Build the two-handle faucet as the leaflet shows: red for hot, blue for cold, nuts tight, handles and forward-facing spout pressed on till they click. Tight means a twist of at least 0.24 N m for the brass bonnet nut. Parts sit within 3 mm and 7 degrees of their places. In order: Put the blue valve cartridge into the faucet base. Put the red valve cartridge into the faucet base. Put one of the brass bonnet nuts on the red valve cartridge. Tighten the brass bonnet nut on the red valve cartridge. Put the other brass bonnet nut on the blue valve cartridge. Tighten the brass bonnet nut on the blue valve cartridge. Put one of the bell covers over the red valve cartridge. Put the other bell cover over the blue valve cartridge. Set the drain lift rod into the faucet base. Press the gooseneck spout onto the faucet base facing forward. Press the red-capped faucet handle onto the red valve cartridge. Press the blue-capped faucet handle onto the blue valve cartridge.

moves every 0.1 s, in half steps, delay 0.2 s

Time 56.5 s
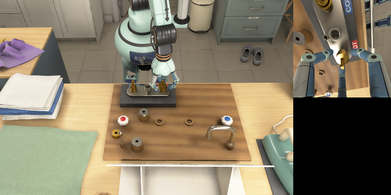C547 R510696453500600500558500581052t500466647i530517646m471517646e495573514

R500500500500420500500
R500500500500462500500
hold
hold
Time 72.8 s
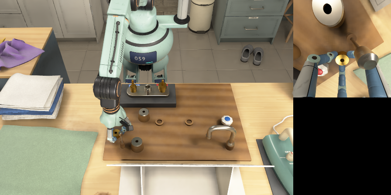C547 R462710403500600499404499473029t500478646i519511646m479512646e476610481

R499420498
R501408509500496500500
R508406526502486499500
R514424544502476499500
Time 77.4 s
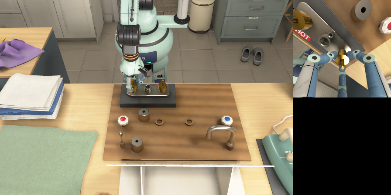C547 R478695454500600500400500495029t500478646i520511646m480512646e484572515

R498502497498604501500
R498502497500604500500
R498502497500604500500
R498502497501602502500
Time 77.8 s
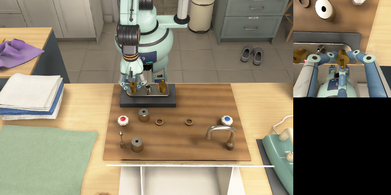C547 R478695453500600499425500566029t500479646i519512646m480512646e484572515

R498502497500596503500
R498502497498562501500
R499502498500522500500
hold
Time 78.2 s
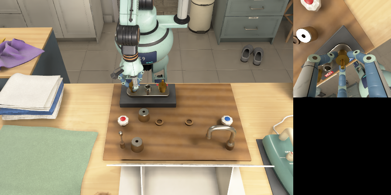C547 R478695453500600499486501599029t500479645i519512646m480513646e484572515

hold
Rt500507497i489494496m511493496
Rt500499500i499500500m501500500
Rt500498500i502501500m498501500
Rt500496500i503502500m497502500
Rt500490501i508504500m492504500
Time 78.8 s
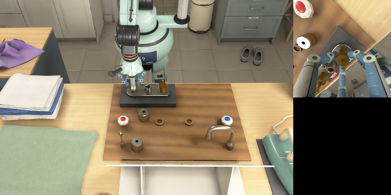C547 R478695453500600500490500599032t500478646i520513646m478514647e484572515

Rt500490501i508504500m491504500
Rm495502500
Rt500497500i503501500
Rm501499500
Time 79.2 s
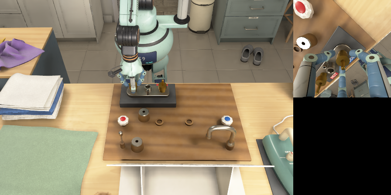C547 R478696453500600500490500599050t500468647i528517646m470518647e484573515

Rt500499500
R500500500500478500500
R500498500500436500500
R501498502500406500500
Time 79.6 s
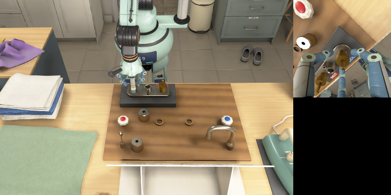C547 R478696453500600500483500599052t500466647i529517646m471517647e484573515

R501498502502398499500
R500496503502398499500
R498498501499396498500
R500498500499396498500
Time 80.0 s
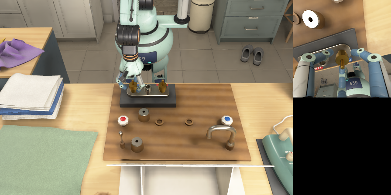C547 R478695453499600500421499561052t500466647i529517646m471517647e484572516

R500500500502396499500
R500500500502396499500
R500500500502396499500
R500500500499398498500
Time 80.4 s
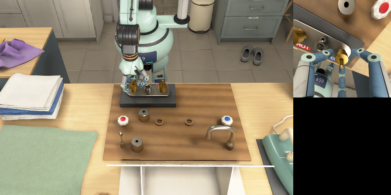C547 R478695453500600500403500478052t500466647i529517646m471517647e484572516

R500500500499398498500
R500500500500396500500
R500500500502396499500
R500500500502396499500
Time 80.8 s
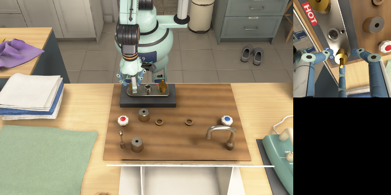C547 R478695453499600499438499421052t500466647i529517646m471517647e484572516

R500500500500396500500
R500500500500396500500
R500500500502396499500
R500500500502396499500
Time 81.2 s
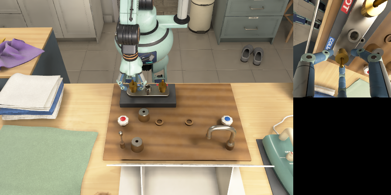C547 R478695453499600499512499401052t500466647i529517646m471517647e484572516

R500500500500396500500
R500500500499396498500
R500500500502396499500
R500500500502396499500
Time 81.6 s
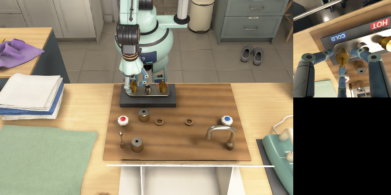C547 R478695453500600499578500438052t500466647i529517646m471517647e484572516

R500500500500396500500
R500500500500396500500
R500500500500396500500
R500500500500396497500
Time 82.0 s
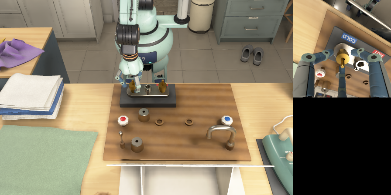C547 R478695453499600500599501512052t500466647i529517646m471517647e484572516

R500500500502396499500
R500500500500396500500
R500500500499396498500
R500500500499420498500
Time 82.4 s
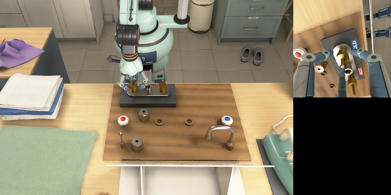C547 R478695453499600500562500579052t500466647i529517646m471517647e484572516

R500500500500462500500
hold
hold
Rt500506500i495497500m505497500
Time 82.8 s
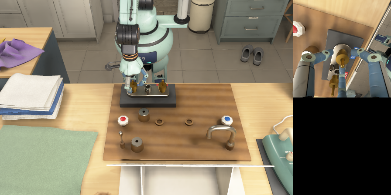C547 R478695453500600499529501596052t500466647i529517646m471517647e484572516

Rt500512500i490494500m510494500
Rt500512500i490494500m510494500
Rt500502499i497498499m503498499
Rt500506497i491495496m510494496
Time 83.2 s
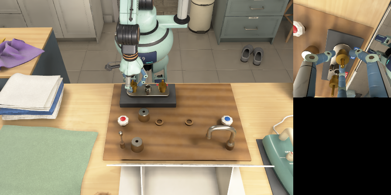C547 R478695453500600499529501596034t500476647i522513647m478513647e484572516

Rt500512494i485491492m516491491
R500500500500508500500t500514494i482490491m519489490
R500500500500544500500
R500500500500582500500t500512495
R500500500500600500500t500510496i484492493m516491493
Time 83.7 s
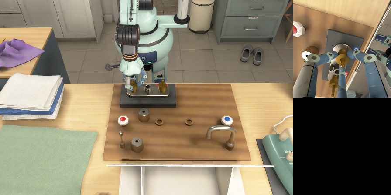C547 R478695453500600500542501591030t500478645i521511645m480512646e484572516

R500500500501604502500t500512495i482491491m518490491
R500500500501604502500t500514494i479491490m519488490
R500500500498604501500m520488489
R500500500498604501500
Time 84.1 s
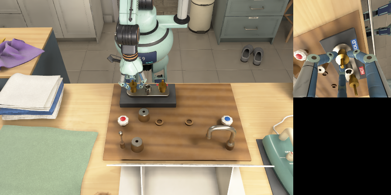C547 R478695454500600500590500544030t500478645i521511645m480512646e484572516

R499500498500604500500
R500500497500604500500
R500500497501604502500
R500500497501604502500
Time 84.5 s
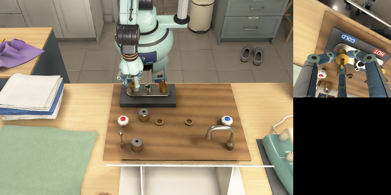C547 R478695454500600499595500468029t500478645i521511646m481512646e484572516

R500500497498604501500
R499500498498604501500
R499500498498604501500
R500500497500606500500
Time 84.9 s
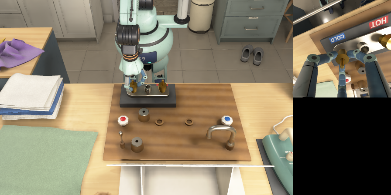C547 R478695454500600500545500410029t500478645i521510646m481511646e484572516

R500500497500606500500t500515493i478492489m518489490
R498500497498604501500
R499500498500604503500
R499500498500604500500
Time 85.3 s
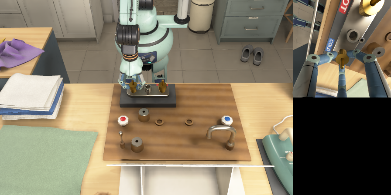C547 R478695454500600500467500405029t500478646i520510645m480511646e484572516

R498500497500604500500
R499500498500604503500
R499500498500606503500
R497500500498604501500i480492490m521490489
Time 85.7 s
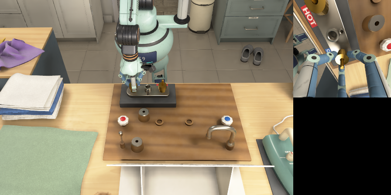C547 R478695454500600500406500465029t500478645i520511645m479510646e484572515

R497500500498604501500
R497500500500604500500
R499500498500604500500
R499500498500604503500
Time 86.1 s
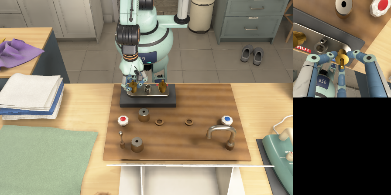C547 R478695454500600499405500532029t500478645i519511645m479510646e484572516

R497500500500604503500
R498500501501604502500
R500500500500598500500
R500500500500562500500
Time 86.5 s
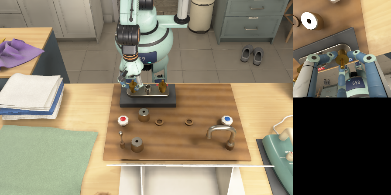C547 R478695453500600500465500594029t500478645i519511645m479511646e484572515

hold
Rt500512495i484492492m519492491
Rt500509496i487494494m515494493
Rt500507497i490495496m512495495
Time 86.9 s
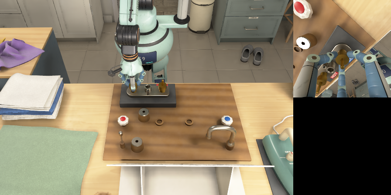C547 R478695453500600500491500600029t500478645i520512645m479511646e484572515

Rt500502499i496498499m504498499
Rt500499500i501500500m499500500
Rt500497500i502501500m498501500
Rt500496500i504502500m496502500
Rt500490501i508505500m492505500
Rt500492501m494505500
Ri505503501m496503500
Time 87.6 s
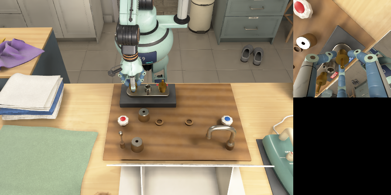C547 R478695453500600500491500600041t500472646i525514646m474514646e484572515

Rt500498500
hold
R500500500500494500500
R500500500500456500500
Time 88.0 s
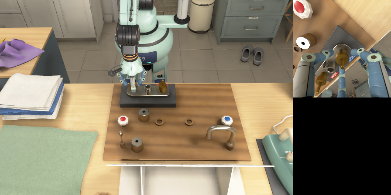C547 R478695453500600500491500600052t500467646i530517647m471517646e484572515

R500498500500416500500
R500498500500400500500
R500500500500398500500
R500500500500396497500
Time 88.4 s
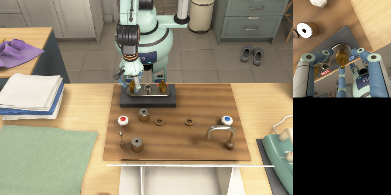C547 R478695453499600500443500582052t500466646i530517647m471517646e484572516

R500500500500396497500
R499500498500396500500
R500500500500396500500
R500500500502396499500
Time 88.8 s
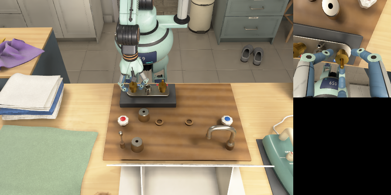C547 R478695453499600499402500518052t500466646i530517647m471517646e484572516

R500500500502396499500
R500500500499396498500
R500500500499396498500
R500500500502394499500
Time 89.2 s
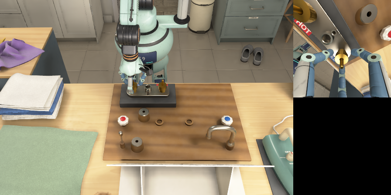C547 R478695453500600499418499443052t500466646i530517647m471517646e484572516

R500500500502396499500
R500500500500396500500
R500500500500396500500
R500500500502396499500
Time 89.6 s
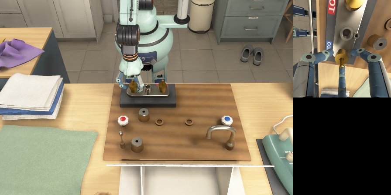C547 R478695453500600499483499402052t500466646i530517647m471517646e484572516

R500500500502398499500
R500500500500398500500
R500500500499396498500
R500500500502396499500
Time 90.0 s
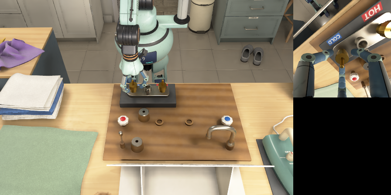C547 R478695453499600499557500418052t500466646i530517647m471517646e484572516

R500500500502394499500
R500500500500396500500
R500500500500396500500
R500500500500396500500
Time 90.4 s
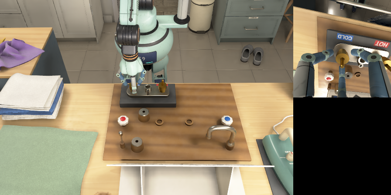C547 R478695453500600500599500483052t500466646i530517647m471517646e484572516

R500500500500396497500
R500500500500396497500
R500500500500396500500
R500500500500396500500
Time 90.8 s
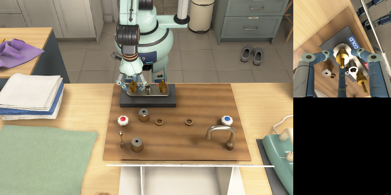C547 R478695453500600500582500557052t500466646i530517647m471517646e484572516

R500500500500402500500
R500500500500440500500
R500500500500480500500
hold
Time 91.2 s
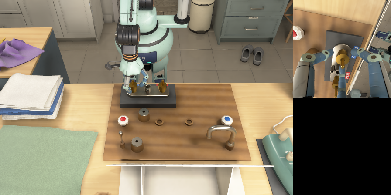C547 R478695453499600500530501595052t500466646i530517647m471517646e484572516

hold
Rt500505500i494497500m505497500
Rt500511500i489494500m510494500
Rt500511500i489494499m510494500
Rt500501500i496498499m503499499
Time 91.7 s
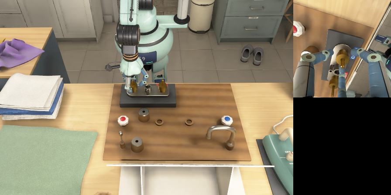C547 R478695453499600500529501596046t500469646i527516647m473515647e484572516

Rt500506498i491494496m509495496
Rt500512495i483490491m517491491
Rt500516493i479488488m521488489
Rm521489489
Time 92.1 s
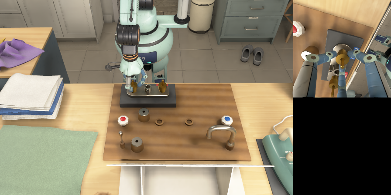C547 R478695454499600500529501596030t500478645i520512646m479511646e484572516

R500498500500506500500t500513494
R500500500500544500500
R500500500500584500500
R500500500500600500500i479489489
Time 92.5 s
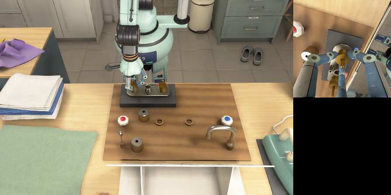C547 R478696453500600500535501594029t500478645i520511646m480512645e484572515

R500500500501604502500
R500500500501604502500
R500500500498604501500
R499500498498604501500i478491489m518488490
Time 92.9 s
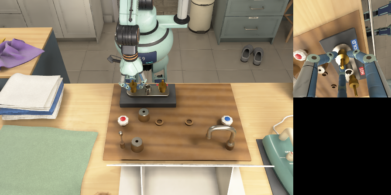C547 R478696454500600500589500545029t500478645i521510646m480512645e484572515

R499500498501604502500
R499500498501604502500
R500500497500604500500
R500500497498606501500
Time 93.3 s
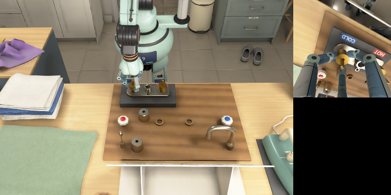C547 R478696454499600500595501469029t500478645i521511646m480511645e484572515

R499500498498604501500
R499500498500604500500
R499500498500604500500
R499500498500604500500
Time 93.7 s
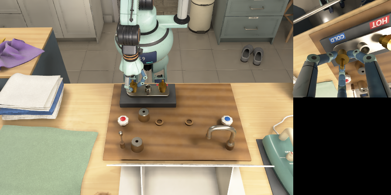C547 R478696454500600499545500411029t500478645i520511646m480511645e484572515

R499500498498604501500i477492489
R499500498500606503500
R499500498501606502500
R498500497500604500500
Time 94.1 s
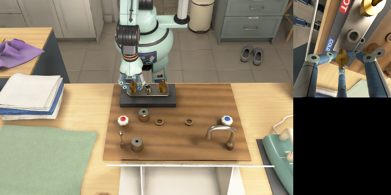C547 R478696454500600499468499405029t500478645i520511646m480511645e484572515

R499500498498604501500
R497500500498604501500
R497500500500604500500i479492489m520491490
R499500498500606500500
